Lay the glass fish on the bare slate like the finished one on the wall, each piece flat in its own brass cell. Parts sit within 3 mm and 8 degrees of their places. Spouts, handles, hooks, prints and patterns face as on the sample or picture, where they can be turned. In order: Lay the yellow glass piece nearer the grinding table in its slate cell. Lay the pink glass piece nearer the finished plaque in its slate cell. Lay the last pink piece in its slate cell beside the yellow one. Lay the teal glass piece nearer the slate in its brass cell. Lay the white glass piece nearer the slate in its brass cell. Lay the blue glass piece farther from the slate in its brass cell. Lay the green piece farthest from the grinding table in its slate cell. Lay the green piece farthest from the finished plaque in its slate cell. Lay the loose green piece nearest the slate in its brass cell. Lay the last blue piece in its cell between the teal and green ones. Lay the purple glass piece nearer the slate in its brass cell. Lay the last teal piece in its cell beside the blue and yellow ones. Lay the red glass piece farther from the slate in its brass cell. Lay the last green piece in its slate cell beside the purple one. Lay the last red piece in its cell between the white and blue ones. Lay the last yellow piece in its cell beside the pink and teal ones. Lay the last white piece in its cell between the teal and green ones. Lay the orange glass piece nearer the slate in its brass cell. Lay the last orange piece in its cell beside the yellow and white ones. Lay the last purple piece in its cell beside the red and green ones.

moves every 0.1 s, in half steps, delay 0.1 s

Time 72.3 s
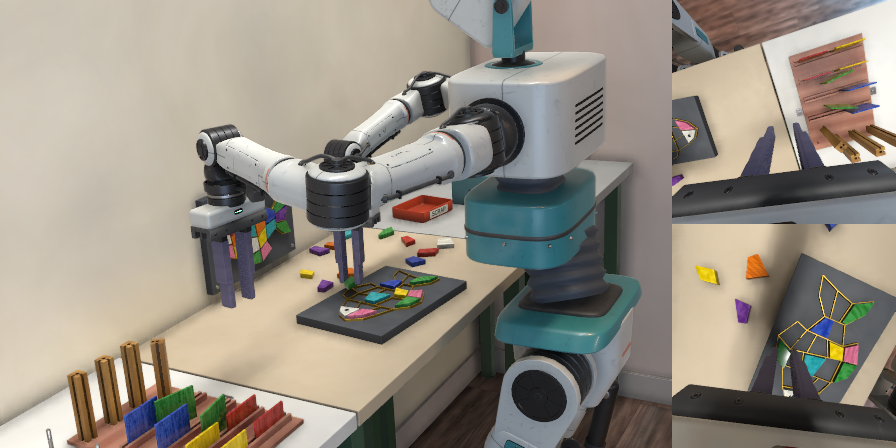C518 R492680704500600500591500459023e541595758 L446651616500600500436500423034e492591557

R497508499
R500506500501500502500
hold
hold
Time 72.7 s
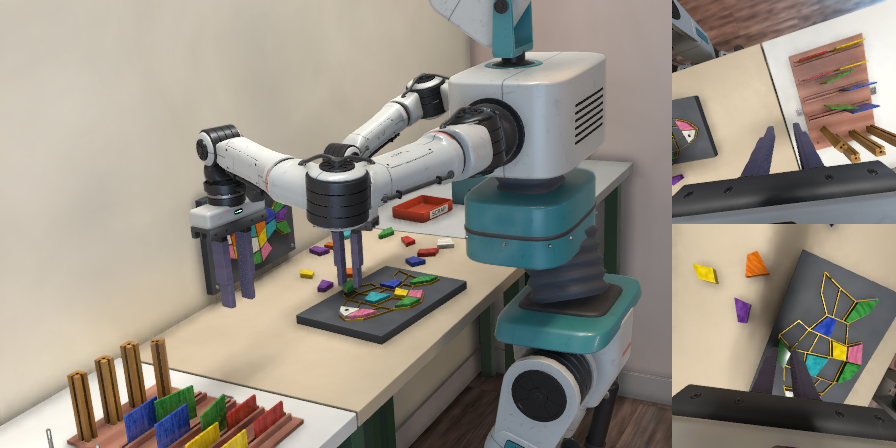C518 R492681704499600500591501459023e541595758 L446651616500600500436500423034e492591557

R500500500
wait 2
R500506500499500498500
R501512502499498498500
R501516502
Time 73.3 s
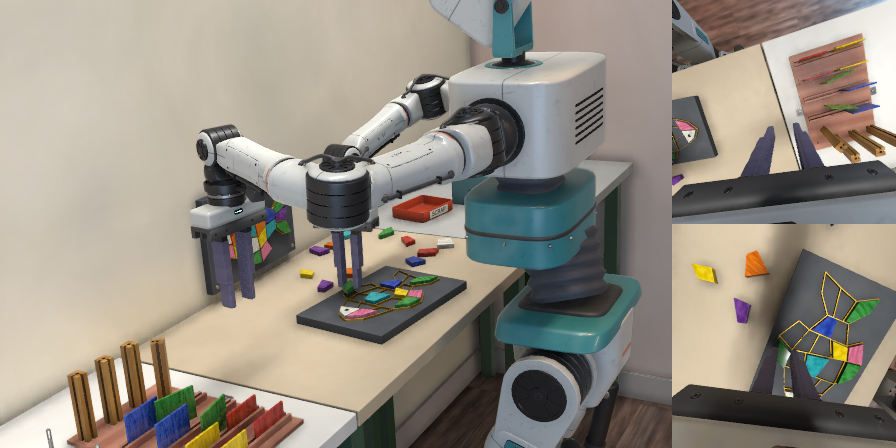C518 R492683704500600500591500460023e541596758 L446651616500600500436500423034e492591557

R500516500
R500512500
R500506500
hold
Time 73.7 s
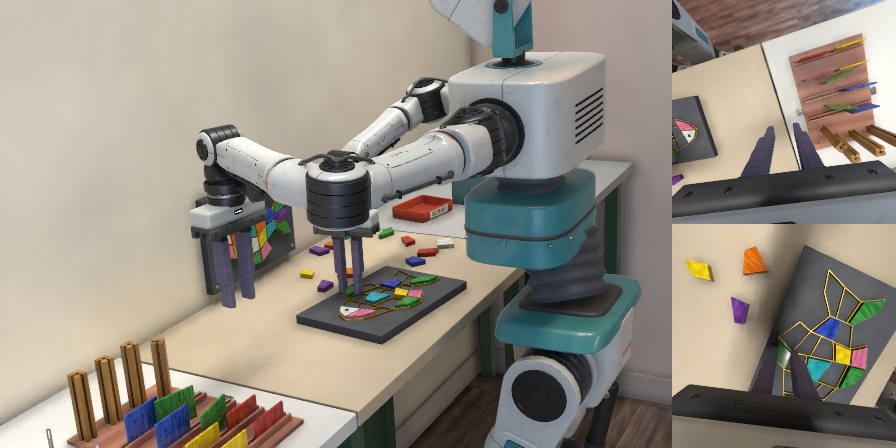C518 R492685704500600500591500460023e541597758 L446651616500600500436500423034e492591557

hold
R500502500500500500525
hold
hold
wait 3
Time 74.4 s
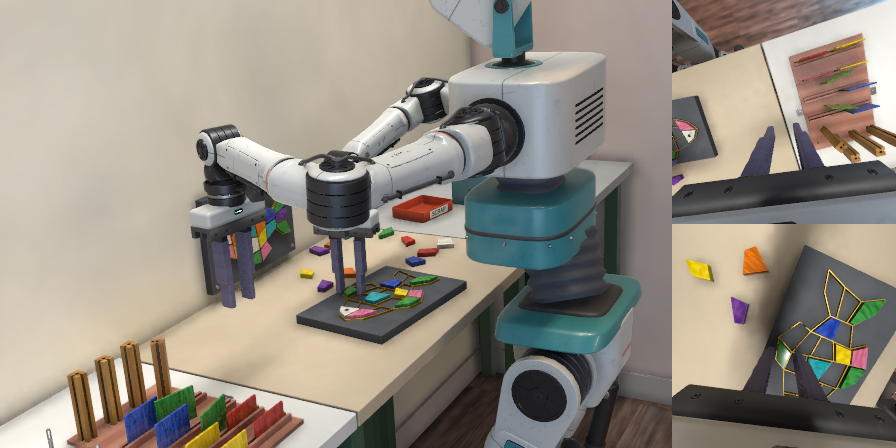C518 R492685704500600500592500460048e541598758 L446651616500600500436500423034e492591557

R500496500
R501488502
R508482509500504500500
R517478525500510500500
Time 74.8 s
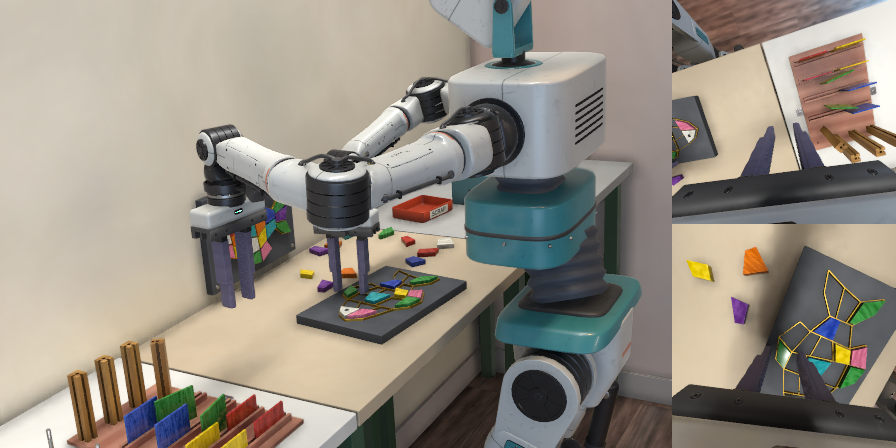C518 R493683705500600500591500459048e542596759 L446651616500600500436500423034e492591557

R532478546500518500500
R548484569499526498500
R562494589499534498500
R571498600500538500500
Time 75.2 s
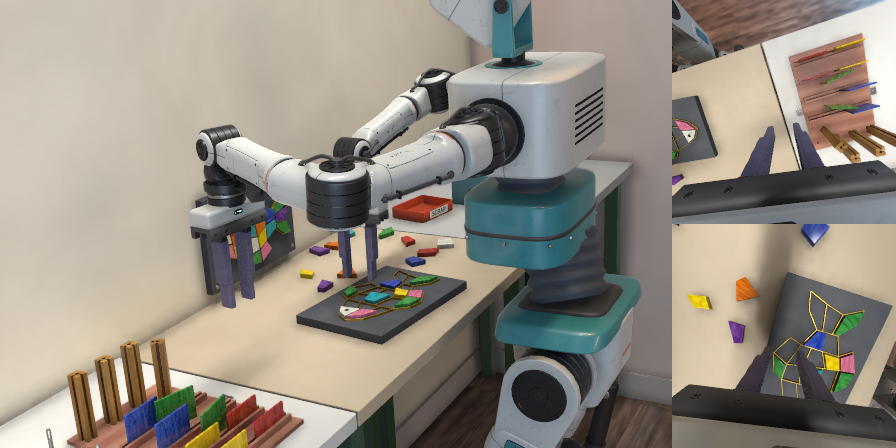C518 R500680716500600500584500445048e552593773 L446651616500600500436500423034e492591557

R575500607500540500500e598486579
R576500609499542498500e603486569
R573500604499540498500e602490556
R567502595501536497500
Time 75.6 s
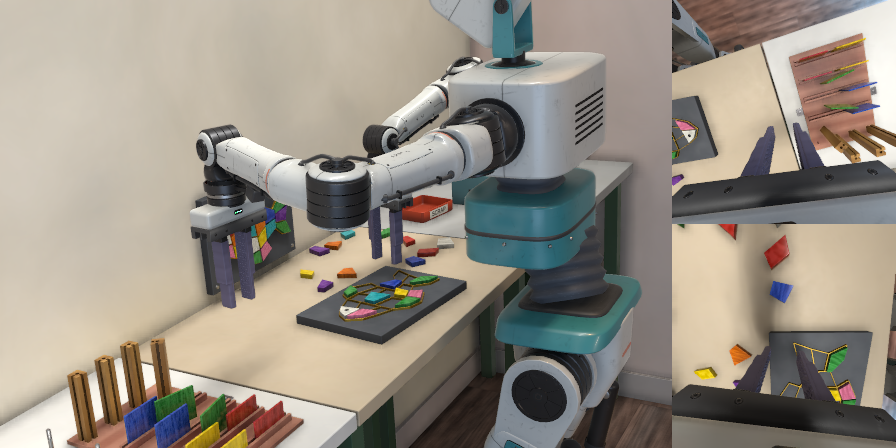C518 R516680740499600499563500422048e575591788 L446651616500600500436500423034e492591557

R556504579502530499500
R543506561502524499500
R529510541501516497500
R517516525501510497500
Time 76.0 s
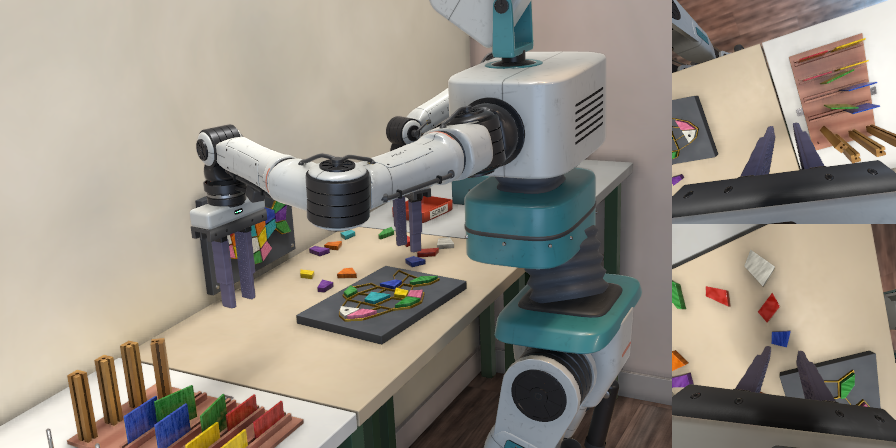C518 R528681755499600499545500411048e590591793 L446651616500600500436500423034e492591557

R508518514500506500500
R504518507
R502516503
R500512500
